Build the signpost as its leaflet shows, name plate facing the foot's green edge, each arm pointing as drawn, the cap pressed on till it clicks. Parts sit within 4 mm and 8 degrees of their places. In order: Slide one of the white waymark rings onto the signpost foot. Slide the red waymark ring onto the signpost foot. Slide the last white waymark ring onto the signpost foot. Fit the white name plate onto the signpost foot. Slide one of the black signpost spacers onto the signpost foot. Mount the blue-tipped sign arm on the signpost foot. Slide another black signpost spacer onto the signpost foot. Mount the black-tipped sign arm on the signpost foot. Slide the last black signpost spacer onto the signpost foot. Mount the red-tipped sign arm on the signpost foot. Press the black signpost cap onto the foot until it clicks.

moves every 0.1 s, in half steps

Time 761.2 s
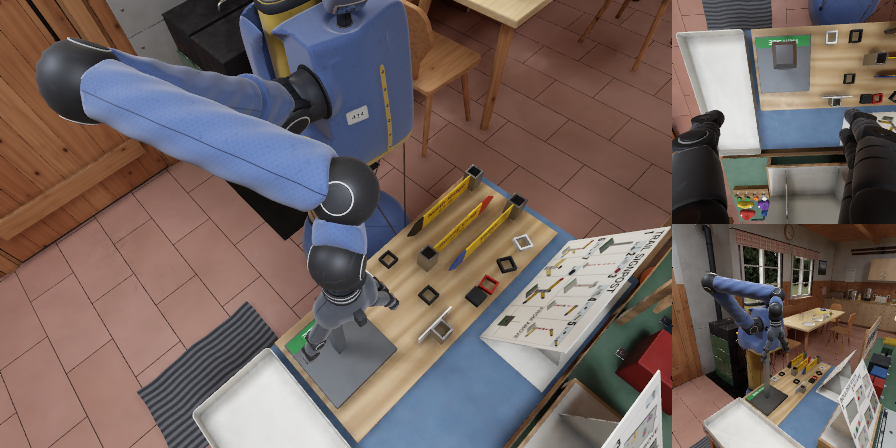C558 R486688316500600499581500559152t500408677i515590678m485590678e396593382

R500496504
hold
R501490502e500498496
R501482502e500490496
R500476504e500482496
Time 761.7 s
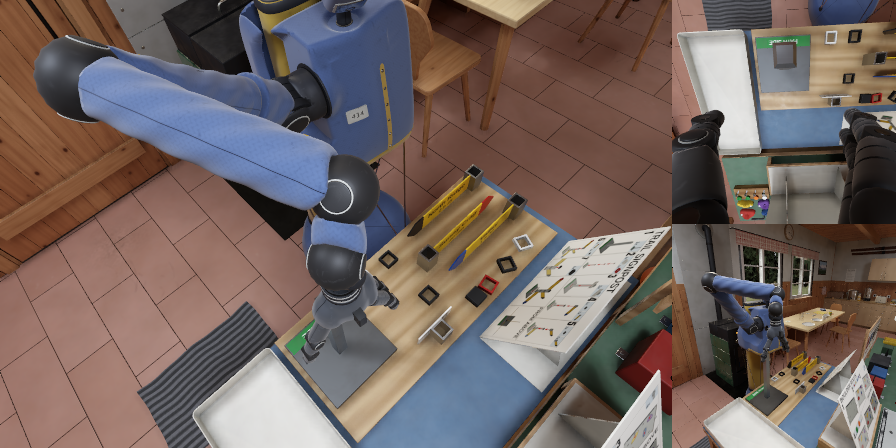C558 R486686316500600500581500559152t500408677i515590678m485590678e396591383

R500470504e499476494
R500464504e499472494
R502458503e500466496
R502454503e501462497
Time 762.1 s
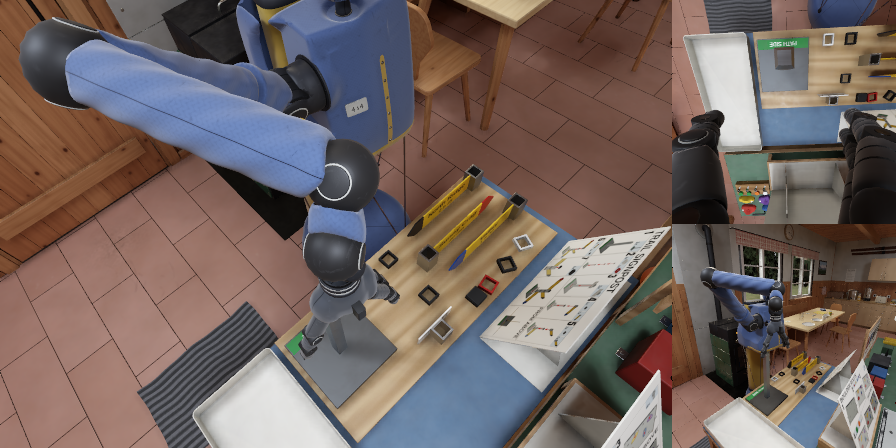C558 R486680316500600500581500559152t500408677i515590678m485590678e396584383

R500448504e502458499
R499448503e502460499
R501454502e501464497
R502460503e502466495
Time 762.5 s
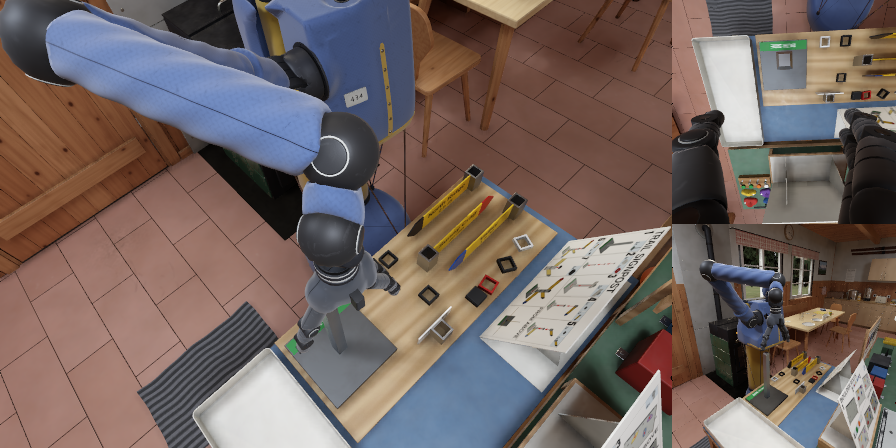C558 R485669316500600499581500559152t500408677i515590678m485590678e396574383

R500460504e500466496
R500458504e500464496
R500456504e500464496
R502458503e502464495
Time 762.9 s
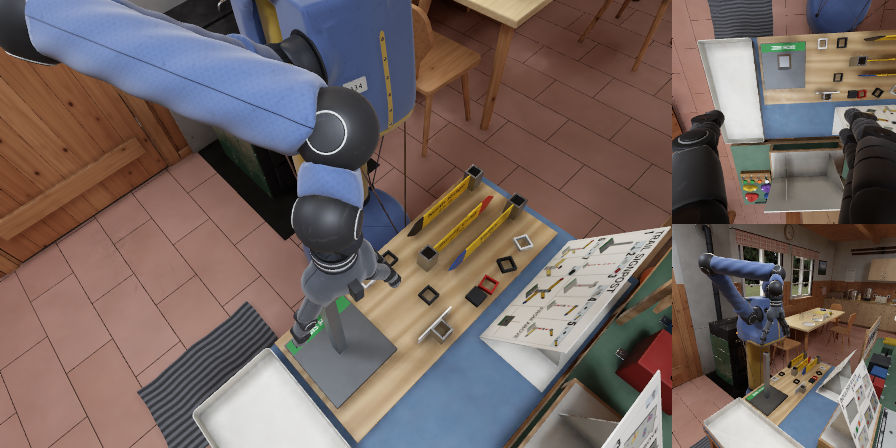C558 R485660316500600499581500559152t500408677i515590678m485590678e396565383

R502458503e502464495
R500458504e499464494
R500454504e499462494
R500452504e500462496
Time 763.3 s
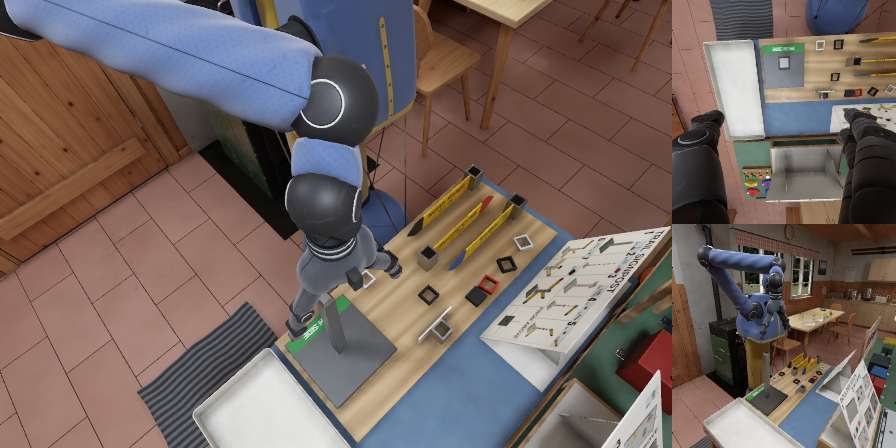C558 R486652316500600500581500559152t500408677i515590678m485590678e396556383

R502456503e500464496
R502460503e502464495
R499456503e500462496
R499454503e500462496
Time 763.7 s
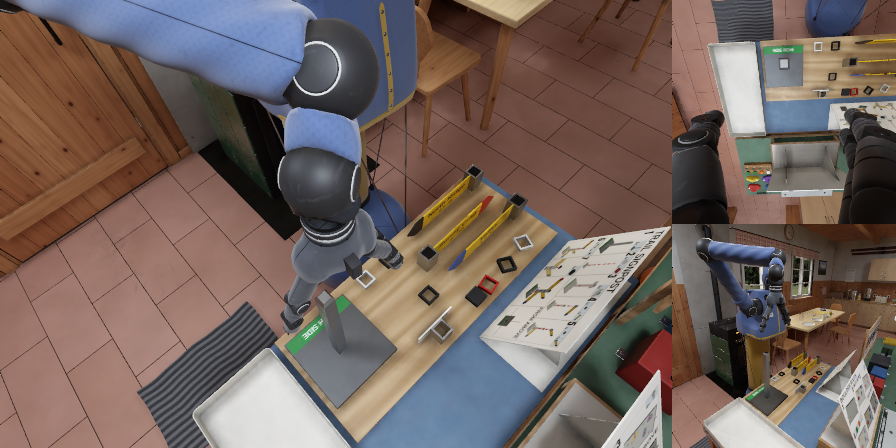C558 R486643316500600500581500559152t500408677i515590678m485590678e396547383

R500456504e499464494
R500456504e500464496
R502456503e500464496
R502458503e502464495
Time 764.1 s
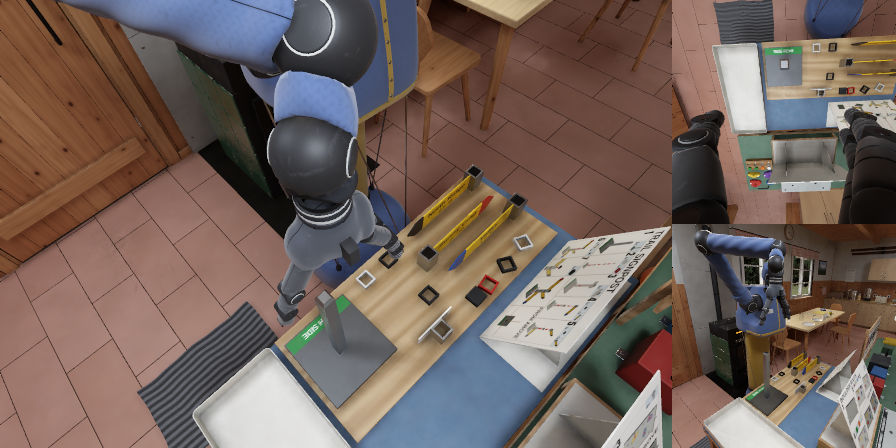C558 R486632316500600499581500559152t500408677i515590678m485590678e396538383

R500456504e500464496
R500456504e500464496
R500456504e500462496
R500456504e502462495
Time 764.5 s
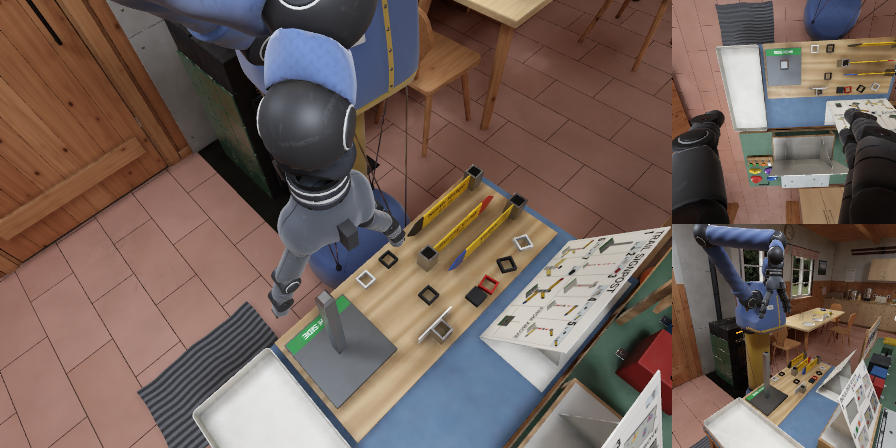C558 R485623316500600500581500559152t500408677i515590678m485590678e396529383

R502458503e501464493
R502456503e502464495
R500454504e500464496
R500456504e500464496
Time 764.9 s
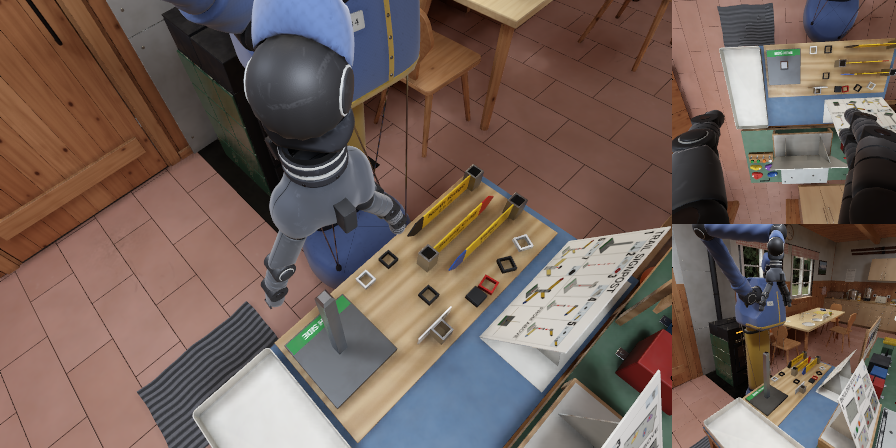C558 R486614316500600500581500559152t500408677i515590678m485590678e396520383

R500458504e500464496
R501458506e500464496
R501458506e499466494
R502458503e501464493
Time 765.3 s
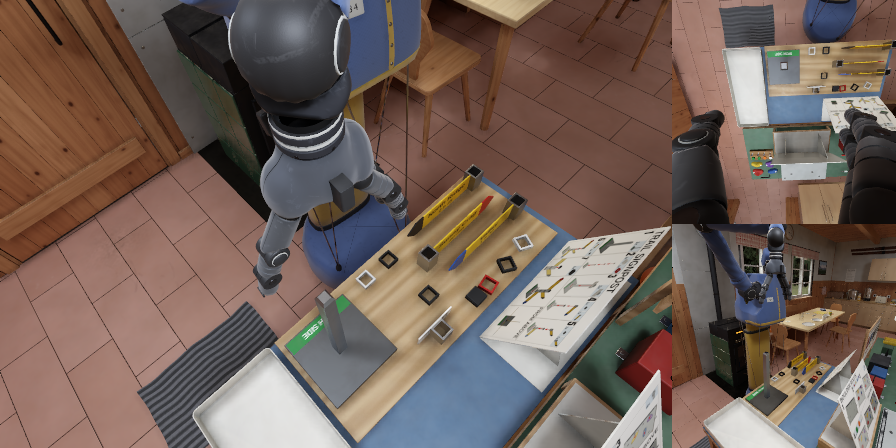C558 R485605316500600499581500559152t500408677i515590678m485590678e396511383

R502456503e502462495
R500456504e500462496
R500460504e499466494
R500466504e497470490
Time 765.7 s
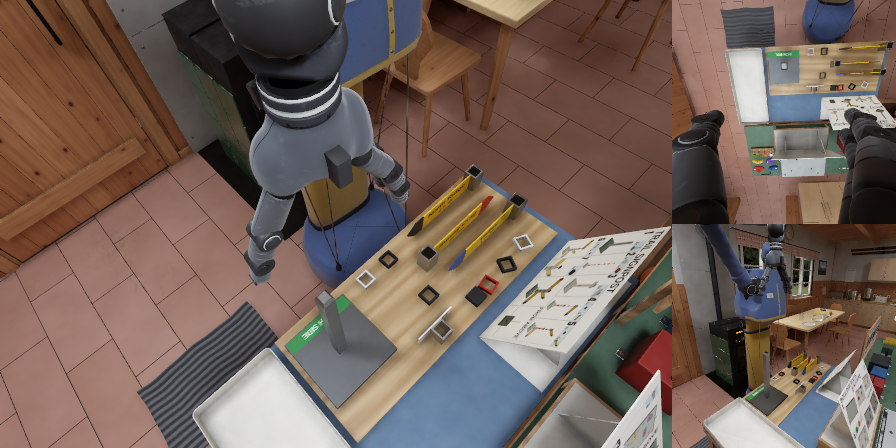C558 R486598316500600499581500559152t500408677i515590678m485590678e396502383

R500474504e497476490
R500480504e499486494
R500486504e500494496
R502492503
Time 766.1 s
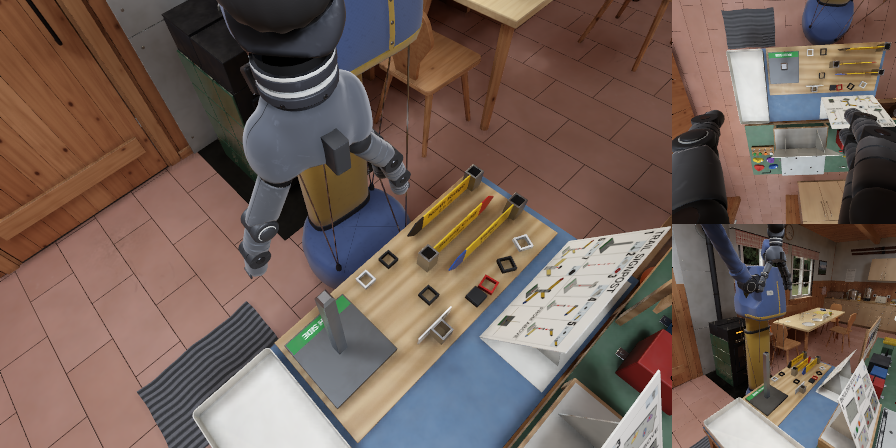C558 R485593316500600500581500559152t500408677i515590678m485590678e395497382

hold
hold
hold
B499501498
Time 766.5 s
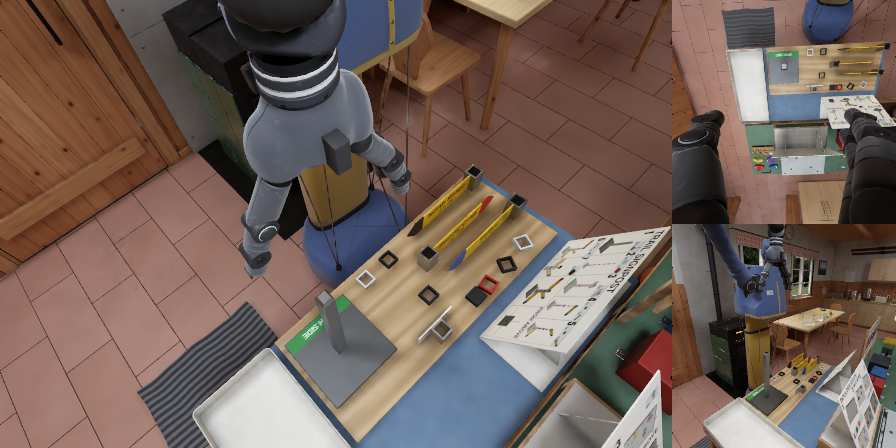C558 R485593316500600500581500559152t500408677i515590678m485590678e395497382

B493504488
B483510471
B474516456
B468520445
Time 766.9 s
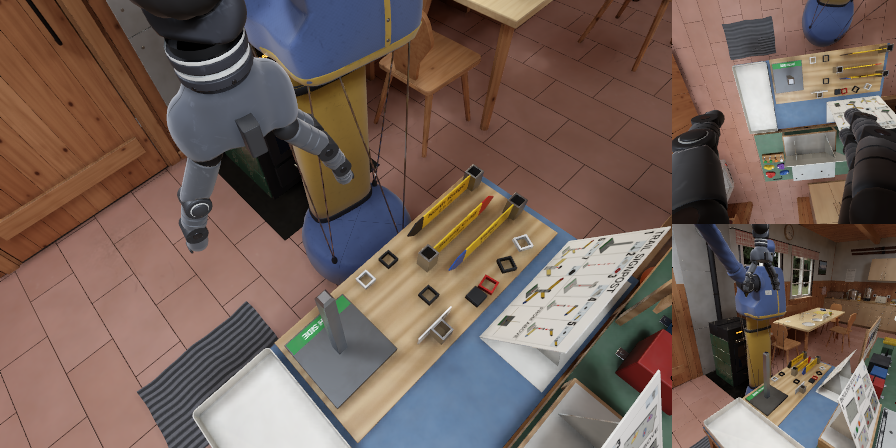C558 R464593326500600500587500550152t500408677i515590678m485590678e383497399

B464522439
B464523438
B467521443
B473516454
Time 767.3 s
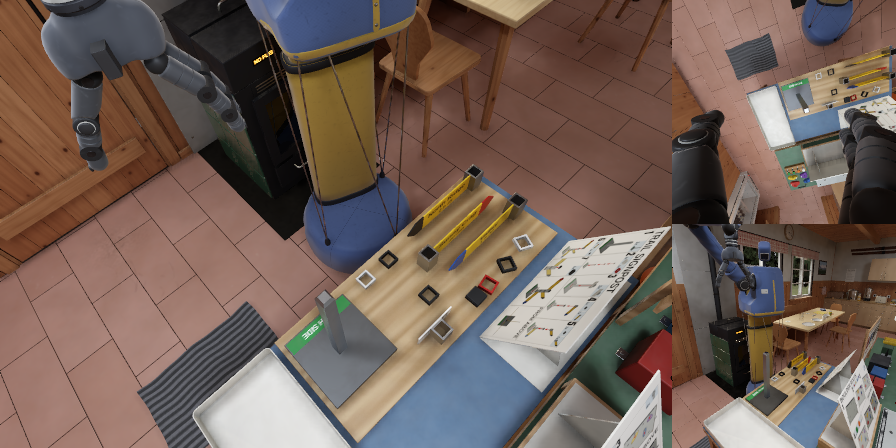C558 R431592351500600499594500534152t500408677i515590678m485590678e364497435

B481510470
B491505486
hold
hold
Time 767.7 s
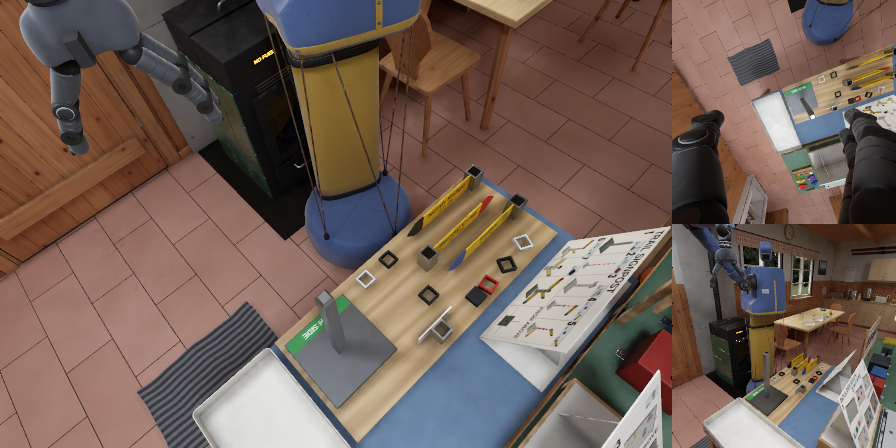C558 R423593356500600499595500530152t500408677i515590678m485590678e356498449

hold
hold
hold
hold
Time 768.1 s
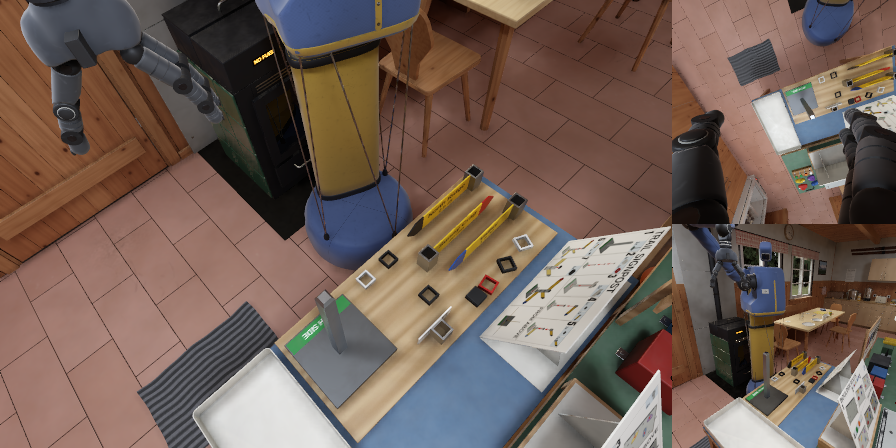C558 R424592356500600499595500530152t500408677i515590678m485590678e356498450

R496498505
hold
hold
hold
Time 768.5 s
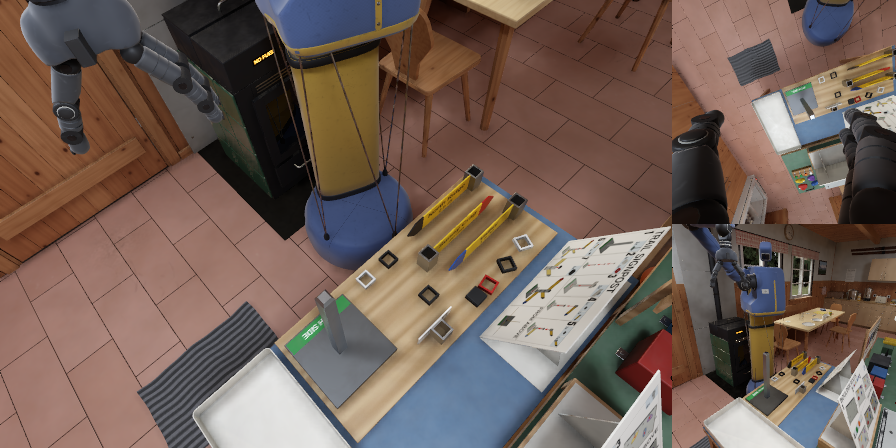C558 R424592356500600499595500530152t500408677i515590678m485590678e357498449

hold
R496498505
R491498505
R489498504499502498500
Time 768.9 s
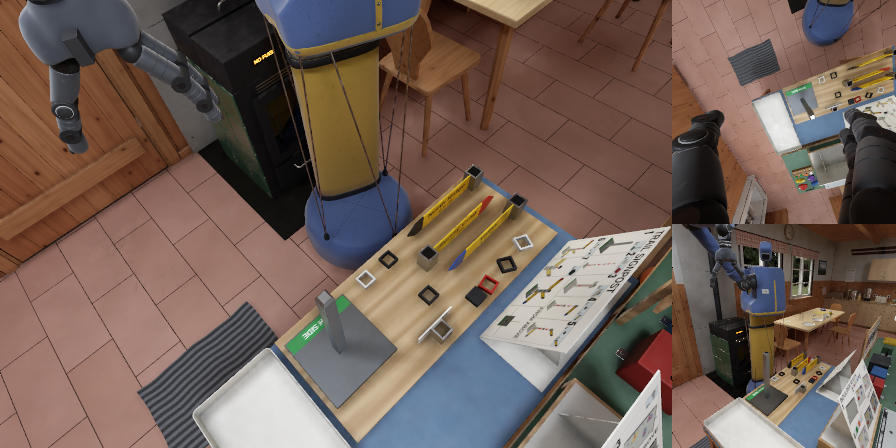C558 R424592356500600499595500530152t500408677i515590678m485590678e356498450

R488498502
R485498502497502499500
R483496503497502499500e508498493
R481496504498502497500e506498494
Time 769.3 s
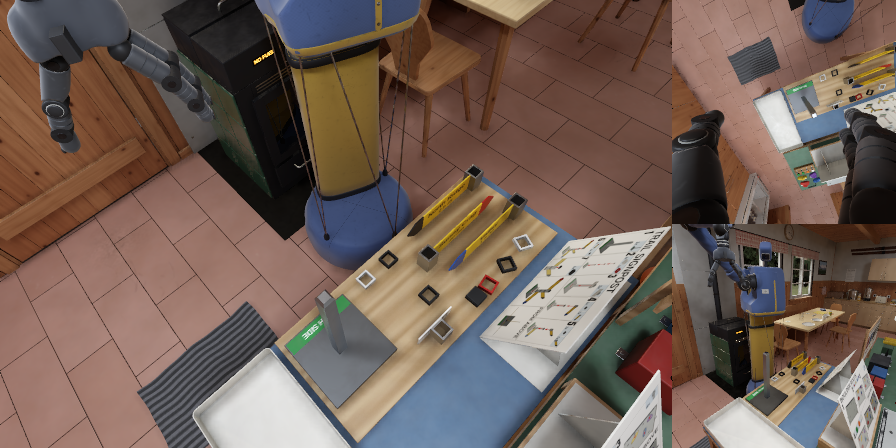C558 R421591356501600498596499529152t500408677i515590678m485590678e354498452

R480496505498502497500e502502495
R477496504498502497500e500504496
R474496503496504497500e499504498
R472496504496504497500e497504499
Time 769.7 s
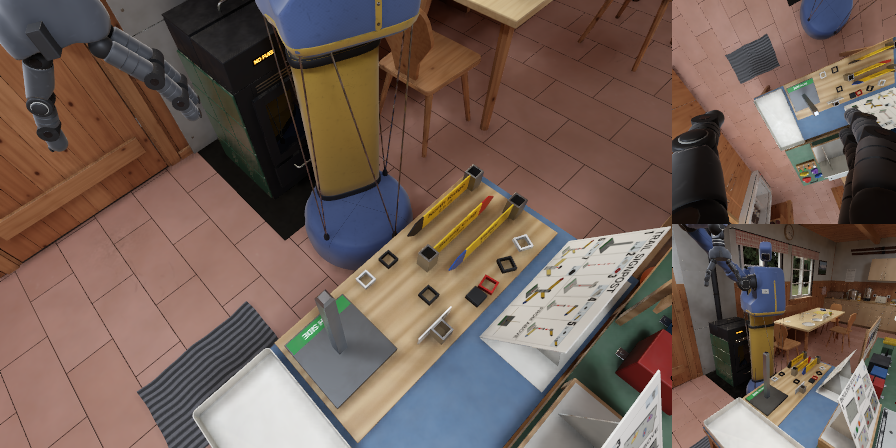C558 R416591356504600496596498526152t500408677i515590678m485590678e350499455

R472496504498504497500e496504500
R470496503497504495500e494504501
R468496504495504496500e490506503
R467496507495504496500e489506504
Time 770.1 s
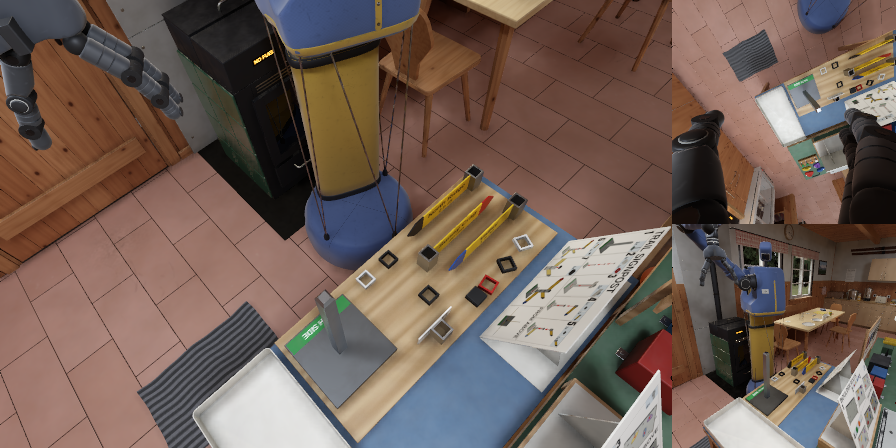C558 R410590356507599493597495524152t500408677i515590678m485590678e345501460

R464498506495504496500e489508504
R466498505497506495500e487510505
R466498505496506493500e487510505
R464498506494504494500e484512509
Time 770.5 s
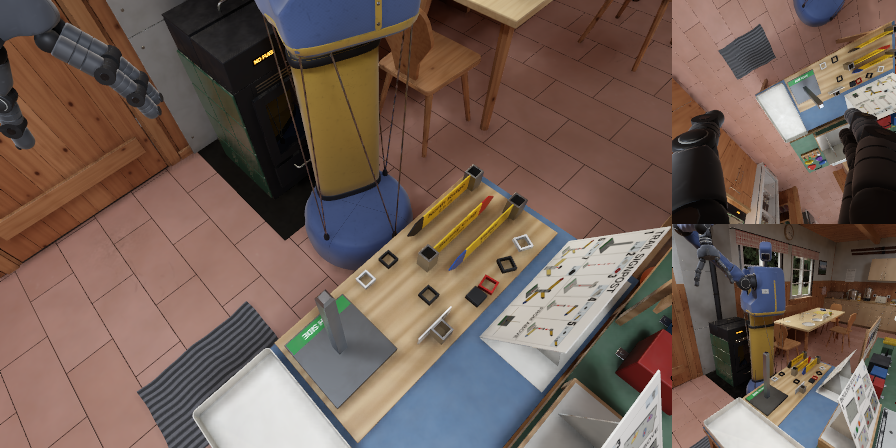C558 R403589357511599489598491520152t500408677i515590678m485590678e338504466

R464500509494504494500e482514508
R465502508496506493500e483514507
R465504508496506493500e482516508
R465506508495504491500e480518509
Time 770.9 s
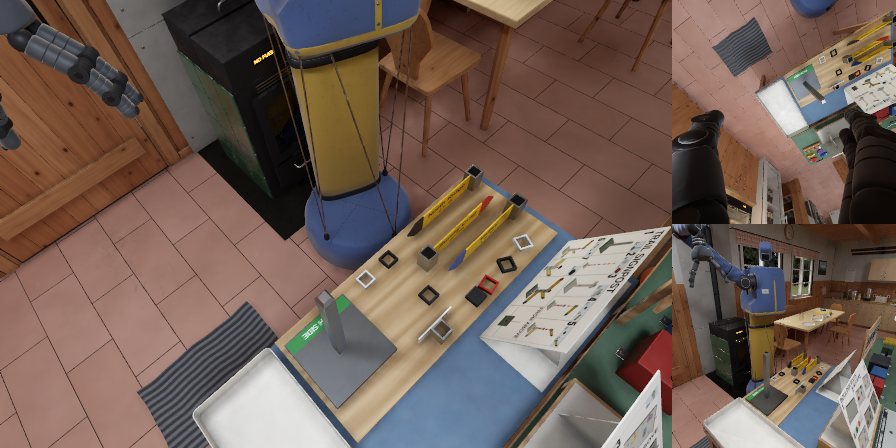C558 R397590358516598486598487517152t500408677i515590678m485590678e330509472

R467506507495504491500e480520509
R468508509495506491500e479522507
R468508509495506491500e479524507
R470510508495504491500e478526506
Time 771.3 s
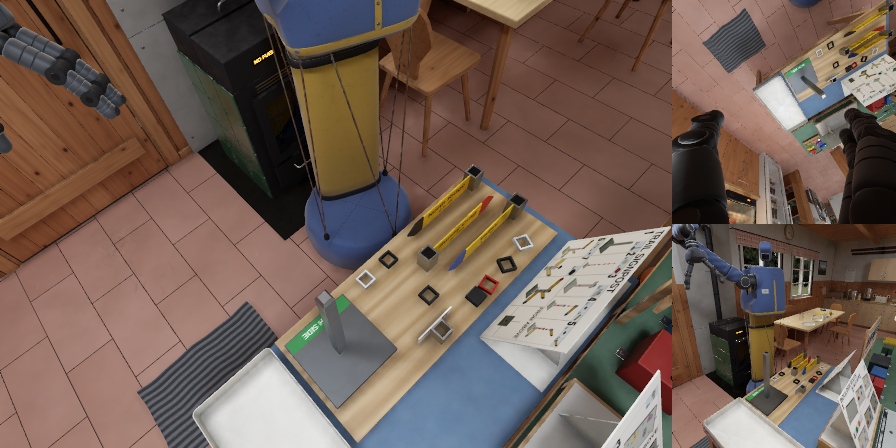C558 R389592359523595481597480514152t500408677i515590678m485590678e322516479

R473512509495504491500e478528506
R476514507494504490500e478530506
R478514506494504490500e477534504
R481516506496504489500e478534501
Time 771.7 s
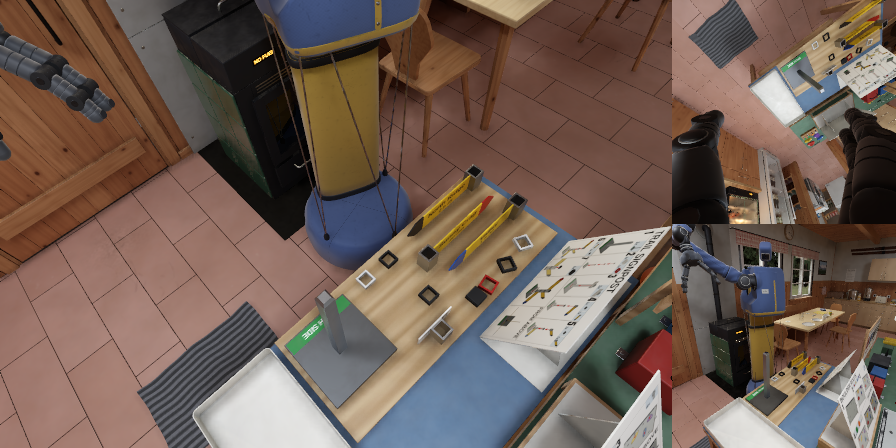C558 R385595360530592476595472512152t500408677i515590678m485590678e315525484

R483518507496502489500e479534500
R487520505496502489500e479536500
R491520505496502489500e480540497
R495518503496502489500e479542496
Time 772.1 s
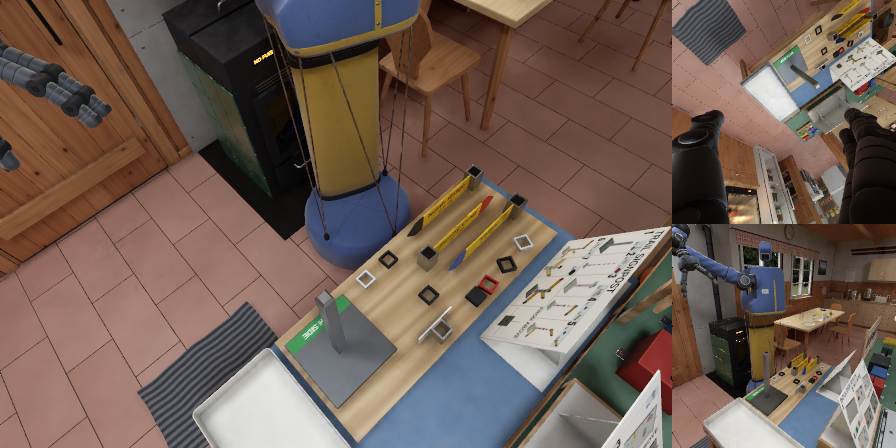C558 R383599360538589473593464511152t500408677i515590678m485590678e308535488

R499520503495502487500e480544493
R501520502495500487500
R505520502496500489500
R512522500496500489500
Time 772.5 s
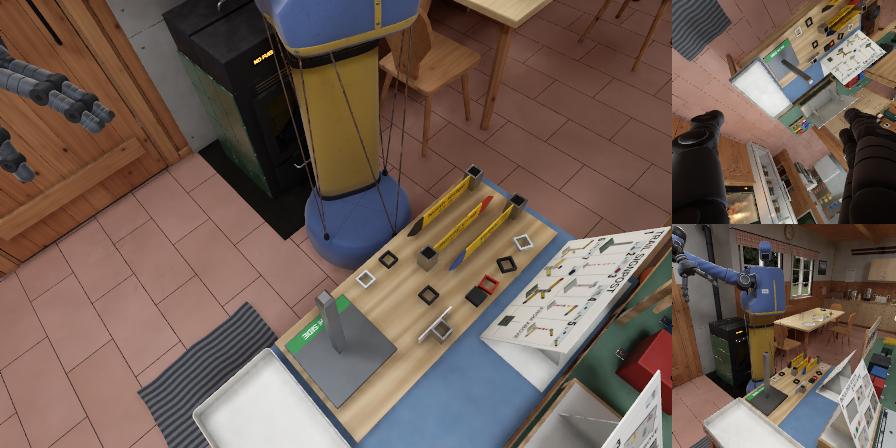C558 R384604359546584470589455512152t500408677i515590678m485590678e303547490

R517522497495500487500
R519520496495500487500
R522518499495498487500
R529518498495496487500e489556472
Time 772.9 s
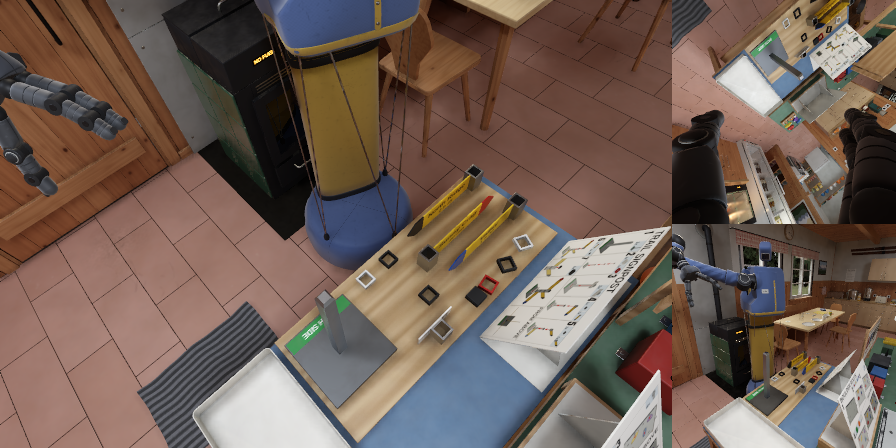C558 R389608358555577468584447515152t500408677i515590678m485590678e299558490

R530528497496498489500e491564464
R536554495501500490500e491576452
R542584497508500491500e493586439
R547602499511500491500e498592432
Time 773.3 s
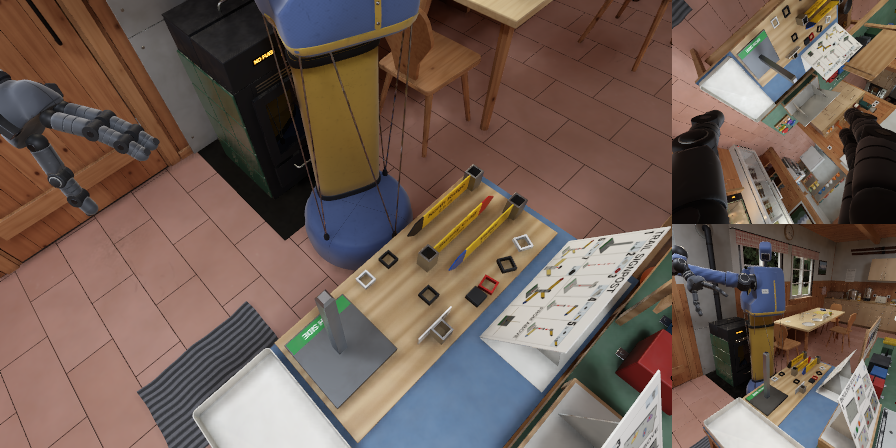C558 R397622356561574471579440513152t500408677i515590678m485590678e297571485

R554606502510500494500e504594429
R561600507512498498500e511594418
R566594511512496498500e515594416
R571592513511496499500
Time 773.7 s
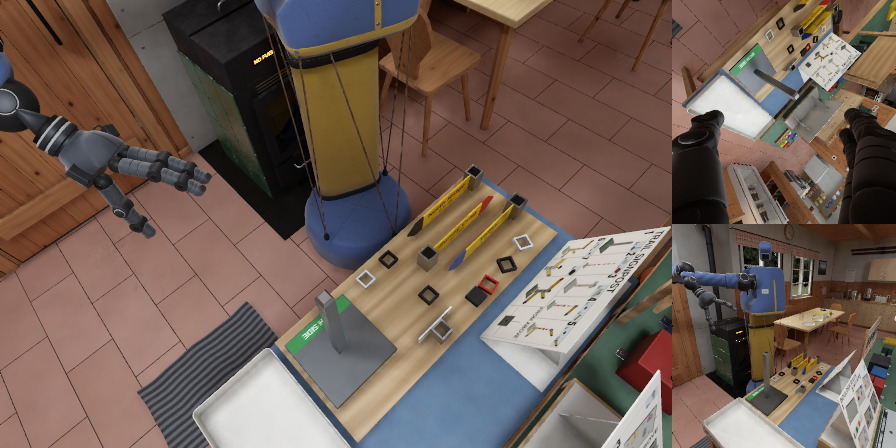C558 R411645357564574479577437509152t500408677i515590678m485590678e297587473

R580586515509496500500
R582584518510494501500
R583578522510492501500e534578414
R584574524510492501500e540568416
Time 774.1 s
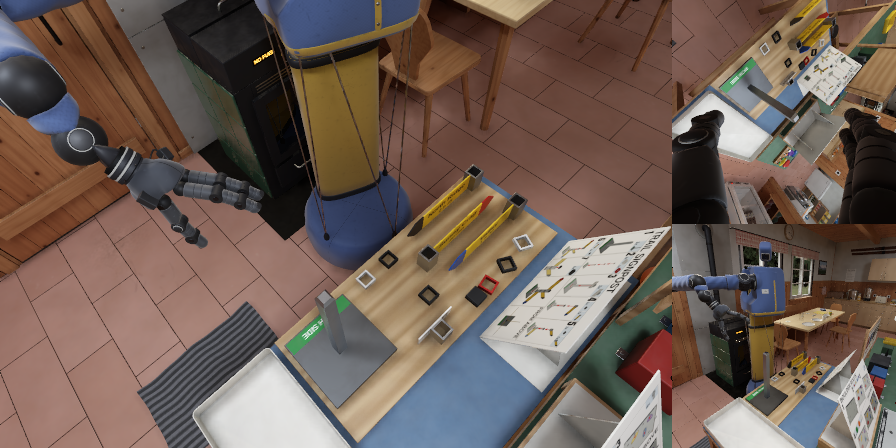C558 R429663360564576487577436507152t500408677i515590678m485590678e302601459

R591572527508492502500e545562413
R589568532507490505500e547552416
R583560533506490506500e549546420
R581554534506490506500e553544419
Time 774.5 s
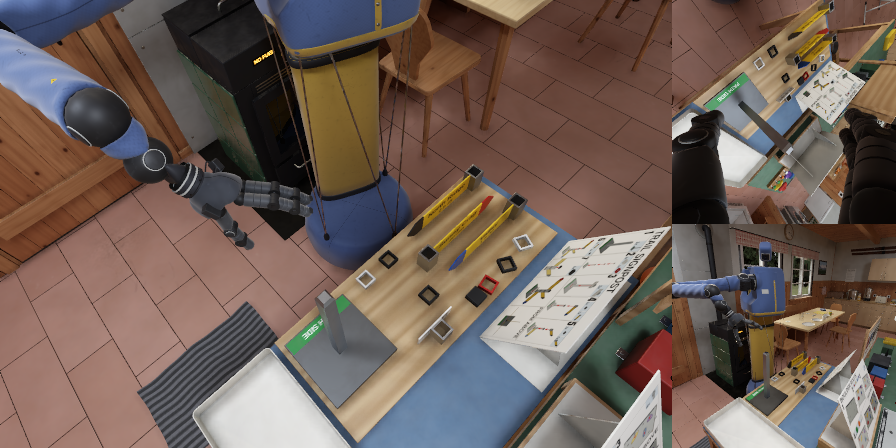C558 R449678367562578497578439510152t500408677i515590678m485590678e310610444

R578552536506490506500e556536420
R574550538504490507500e554528426
R571546540502488508500e557526426
R568544540502488508500e562524426
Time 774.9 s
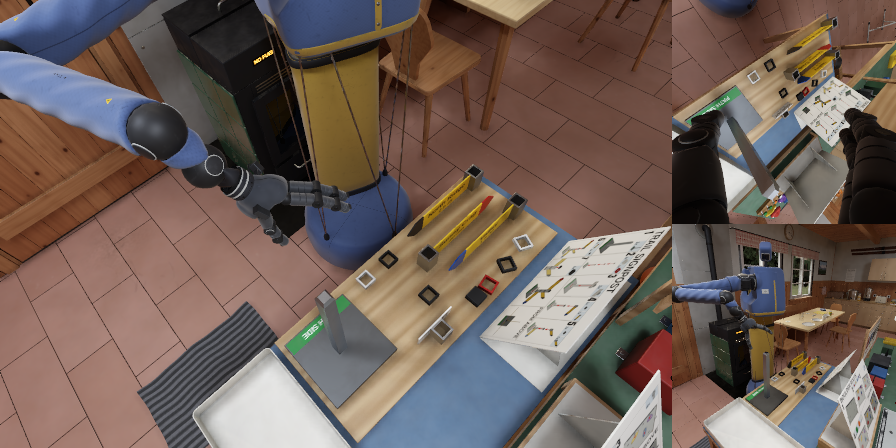C558 R466690375558582505580442515152t500408677i515590678m485590678e321616430

R564540540500488509500e560520432
R558536541500488509500e561512433
R553536541500490509500e562506435
R549534539499490510500e563504437
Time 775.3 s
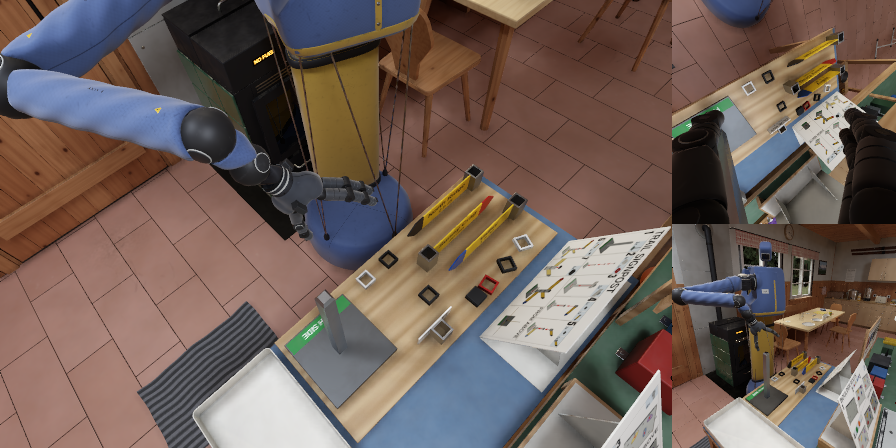C558 R479698384551585510583448521152t500408677i515590678m485590678e332618417

R543530535499488510500e562500440
R537530529497490511500e563502444
R530532520495492512500e562496447
R524534510492492511500e559488450
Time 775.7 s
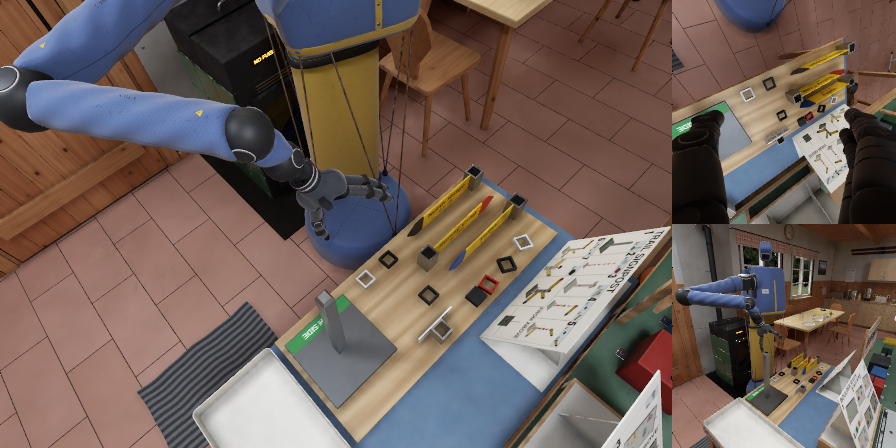C558 R487706389543590511585456529152t500408677i515590678m485590678e343617407

R520532503491492512500e560490452
R516528500491494512500e558488456
R513526499490494510500e554484461
R510524497488494511500e555486462
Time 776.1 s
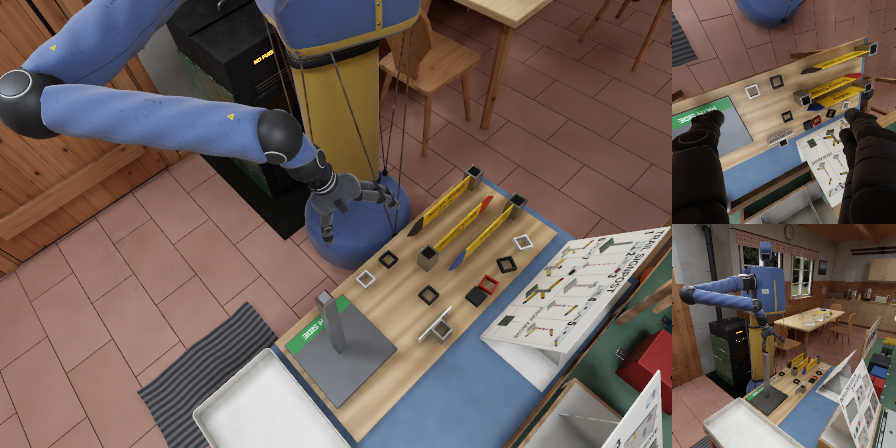C558 R491712388534594506587466536152t500408677i515590678m485590678e353613398

R507522496489494513500e555484462
R507520496490496510500e550482467
R503518494490496510500e550482470
R502516495490494510500e551486471
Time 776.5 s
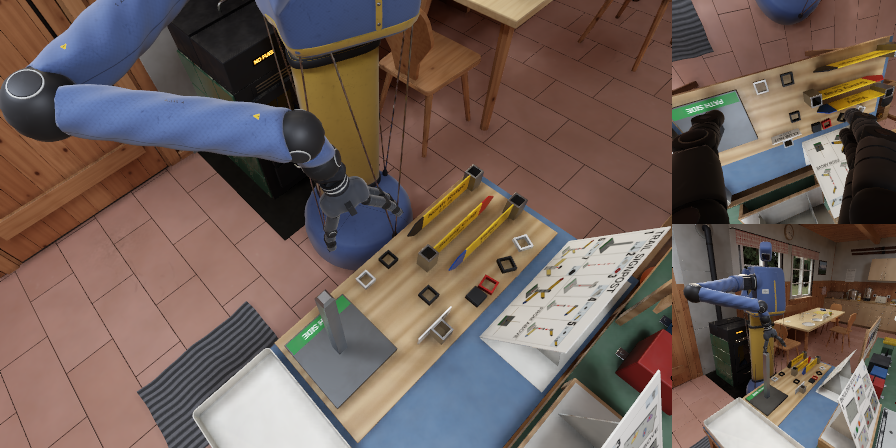C558 R492717386526597500588476542152t500408677i515590678m485590678e363609392

R501514493492494509500e545484474
R499514494492496509500e542484476
R499510494491496508500e541484479
R496508493492496507500e534488483
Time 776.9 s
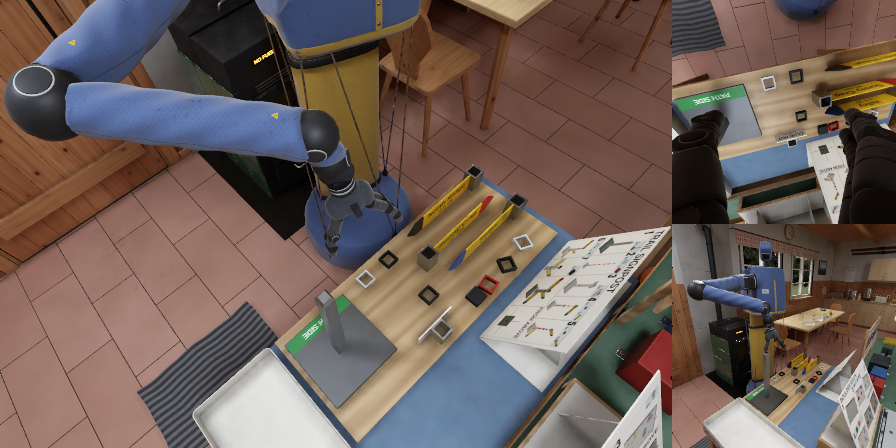C558 R493720384520598495587484546152t500408677i515590678m485590678e370604388

R496508493492496507500e532490484
R496508493492498507500e534486483
R496506493494498506500e531486485
R495504496494498506500e527492487
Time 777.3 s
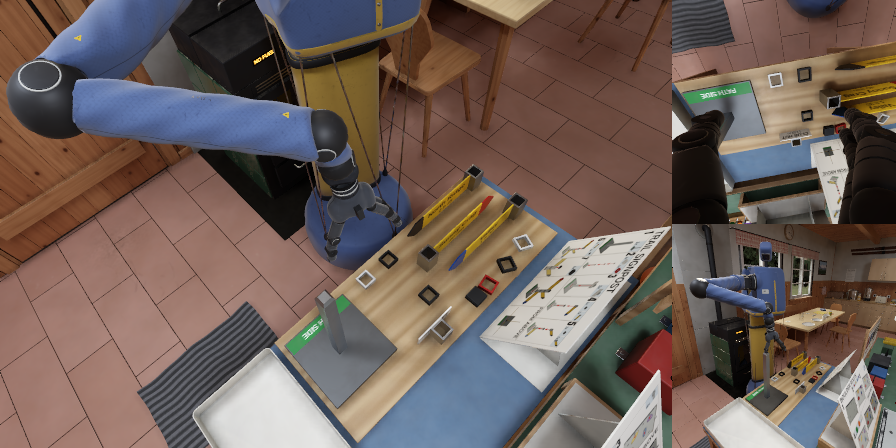C558 R492722383516598491587490549152t500408677i515590678m485590678e375601385

R495502496496498505500
R496504497497498504500
R496504497497498502500e517500493
Re515494494
